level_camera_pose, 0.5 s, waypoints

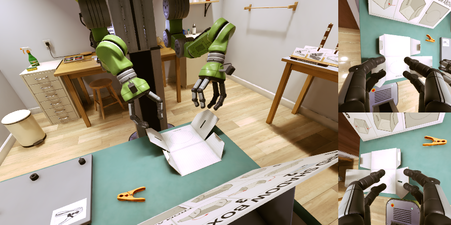R -81 319 432, 41 86 -30, -88 29 -37, 39, tips 18 -28 147, 18 28 147, -18 28 146, -18 -28 147. L 116 309 490, -23 87 -43, -88 -38 -30, 40, tips 18 28 147, 18 -29 147, -18 -28 147, -18 28 147. Base. Camera 467, -4 56 83, 100 7 0
R480580358541586470412529463039t500500500i500500500m500500500r500500500 L529577373477587457412462470040t500500500i500500500m500500500r500500500 B500500500

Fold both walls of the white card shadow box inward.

R471588362533576444408514464040 L537588387513576436408486464040i500500501
